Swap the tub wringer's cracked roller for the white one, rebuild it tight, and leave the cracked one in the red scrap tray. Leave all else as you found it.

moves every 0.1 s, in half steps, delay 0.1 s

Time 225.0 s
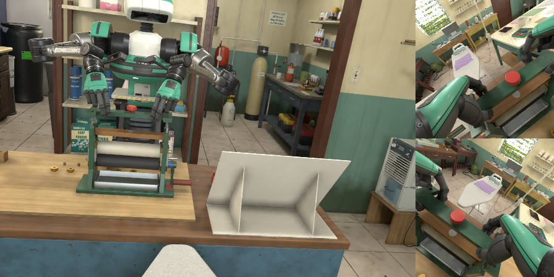C518 R421585546521598502525497403030t516524624i524571625m507568624r490543556l478542551e336548619 L465585550479598498502502600030t515475624i524429625m506431625r490457556l478458551e527562640

L501494504
hold
R501496504 L501496504
R501496504500498500500 L503498508
R502498506 L503500508
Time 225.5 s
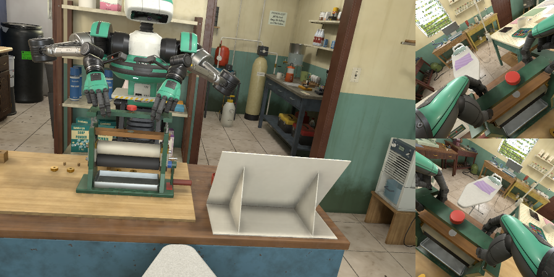C518 R422585546521598502525497403030t516524624i524571625m507569624r490543556l478542551e336548619 L465585550479598498502502600030t515475624i524429625m507431625r490457556l478458551e527562640

R501500504500498500500 L502502506500500500500
R499504503t502537485i498481494 L501504504
R498506501 L501506504
R498506504 L499506503
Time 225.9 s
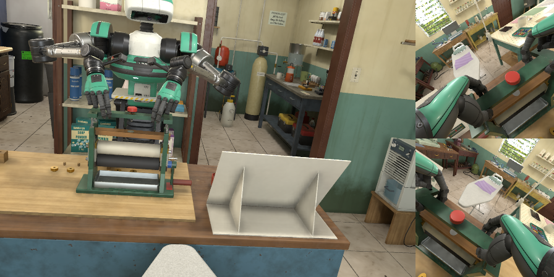C518 R422587546521598503526497403030t515524624i524571625m507569624r490543556l478542551e337549619 L465587551479598498501502600030t515475624i524429625m507431625r490457556l478458551e527563641

R498506504 L499508503
R498506504 L501506504
R499508503 L501506504
R499506503 L502506503497500499500
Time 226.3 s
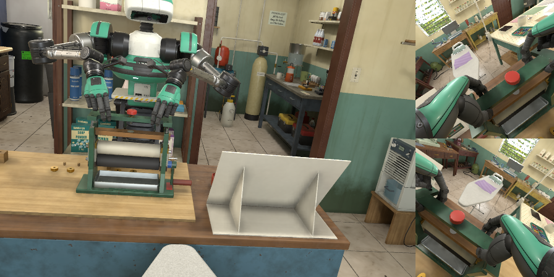C518 R422590546521598503525497403030t515524624i524571625m507569624r490543556l478542551e336550619 L465590551479598498501502600030t515475624i524429625m507431625r490457556l478458551e527564641

R499506503 L501508502
R499506503 L502508503
R499508503 L501506504
R499506503 L501506504
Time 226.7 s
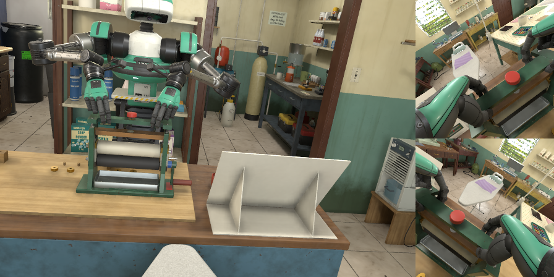C518 R422592546521598503525497403030t515524624i524571625m507568624r490543556l478542551e336551619 L465592551480598497501503600030t515475624i524429625m507431625r490457556l478458551e527565642

R499506503 L501506502
R499506503 L501506502
R499508503 L502506503
R499504503 L501504504
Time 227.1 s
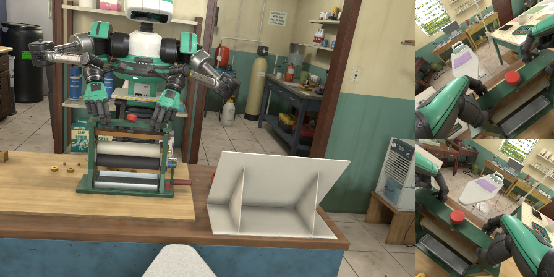C518 R422594546521598503525497403030t515524624i524571625m507568624r490543556l478542551e336552619 L465594551480598497501503600030t515475624i524429625m507431625r490457556l478458551e527566643

hold
hold
hold
R501498504t501529490i499485496m499488495 L499498503t501472490i498515496m499513495
Rt500510498i500495499m500496499 Lt500490498i499505499m500505499
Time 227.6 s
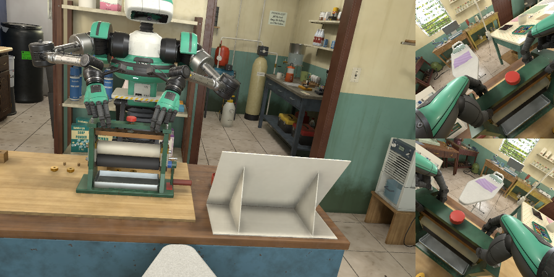C518 R422595546521598503525497403030t515524624i524571625m506569624r490543556l478542551e336553619 L465595551480598497501503600031t515475624i523428625m506431625r490457556l478458551e527567643

Rt500499500i500501500m500501500 Lt500501500i500499500m500499500
R499494503t500499500m500501500 Lt500501500
Rt500499500i500501500m500501500 Lt500501500i500498500m500498500
R499498503t500498500i500502500m500502500 Lt500501500i500498500m500498500
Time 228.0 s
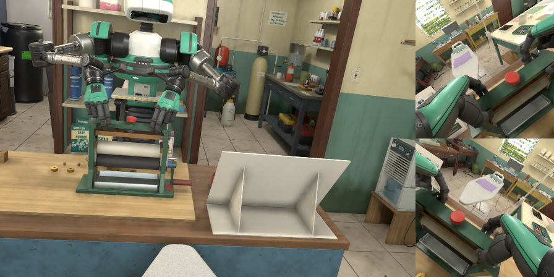C518 R422594546521598502526497403035t515522625i524573626m507571625r490543556l478542551e336552619 L465595551480598497501504600036t515478624i524426625m506428625r490457556l478458551e527567643

Rt500494500i500505500m500506500r500499501l500499501 Lt500506500i500495500m500495500r500501501l500501501
Rt500491500i499510500m500510500r500500503 L501500502t500510500i500492500m500491500r500501502
Rt500494500i499506500m500507500r500499505l501498505 Lt500507500i500494500m500493500r500502506l501502505
Ri500501500m500502500r500499503l501499504 Li500498500m500498500r500501504l501501503
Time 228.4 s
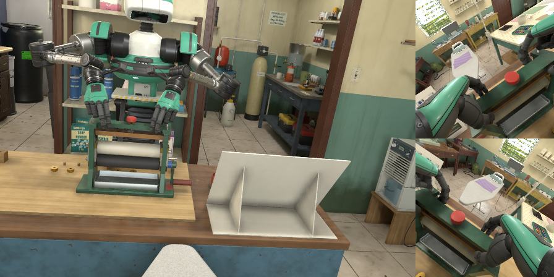C518 R422594546521598503526497403051t515514625i523582626m507580625r490542560l478540554e336552619 L465595551480598497501503600052t515486624i524418625m506420625r490459560l478460554e527567643

R500498500r500498506l501499506 L500498500i500502500l501501505
R500482500i500498500e499488498 L500484500m500501500r500502504l500501504
R500464500r500498503l500499503e499476496 L500466500r500502505l500501504
R498442501r500500502e499472496 L500446500r500501503
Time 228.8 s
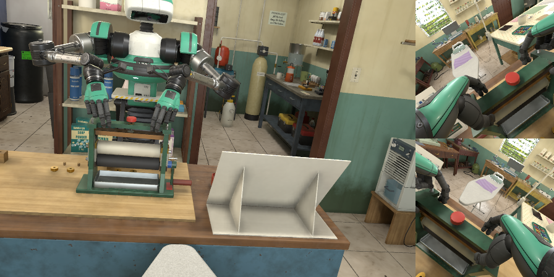C518 R422590546521598502526497403050t515514625i524579626m507579625r490540565l479539559e336550619 L465591551480598497501503600051t515486624i524420625m506421625r490461565l478461559e527566642

R492430506499498503500t500503500i500497500m500498501l500500501 L497434507502498499500t500497500i500503500m500503500r500499502
R465436519497482507500t500505500m500498500 L484436530502492496500t500496500i500502500m500502500
R434460538495466511500t501517497i499492498m500492498r500500498l501500499 L466450557503484491500t501483497i500508499m500508498r500499499l501500499e497474488
R410482549495456513500t500501500i500499500m500499500r500500501l501500500 L451474581506476484500t500499500i500501500m500501500r500499500l501500500
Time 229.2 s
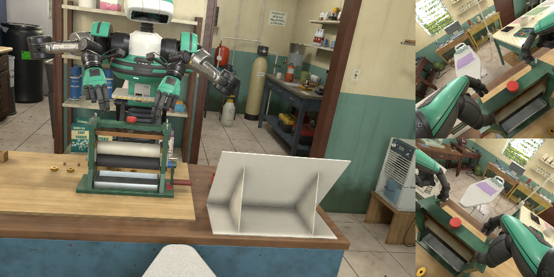C518 R413580551515599503540496408034t516524623i523573625m507574624r490540565l479539559e331546622 L462580558484599497494502600035t515476623i524426625m506426624r490460565l479461559e527561640

R402496554496452515500t500512498i500493499m500493499r500500499l500500499 L442492592507472481500t501488498i499507499m500507499r500500499l501500499
R399506554494450516500t499494501i501502501m500502501r500500501l500500501 L438512595507470478500t500506501i500499500m500498501r500500501l500500501
R400514553494448516500 L440526586507470478500
R406532547496454515500 L441548566506478484500
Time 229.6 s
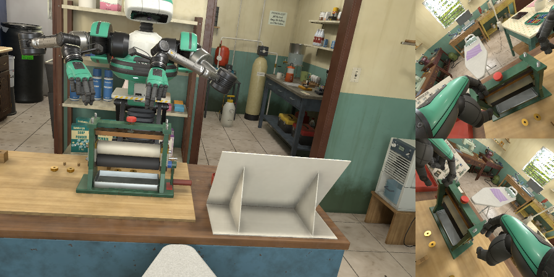C518 R393581561504600501569498427039t515520624i524575626m507575625r490540566l479539560e317545635 L450582576498600499474500597039t515480624i523426625m506425625r490460566l479461560e521561635

R413554539496462512500i500501500 L444572542503488491500
R430580528500476507500 L449592517e464534493
R445596515 L455600501e469534497
R458606506 L458602492e469536501
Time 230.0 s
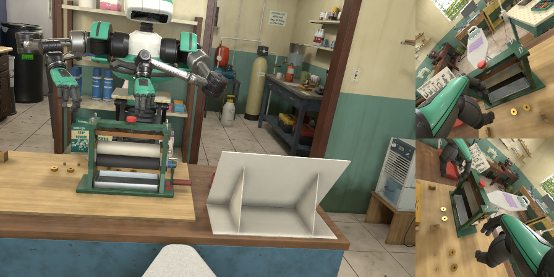C518 R381594566500600500578500438041t515519624i524575626m507575625r490540566l479539560e310547645 L442598579501600500471500596041t515481624i523425625m506425625r490460566l479461560e513567633

R461608502500500500500 L460602491e468538502
R465606502 L460600491e463536503
R463608503 L460598491e465536505
R466602504 L463592491e463534506
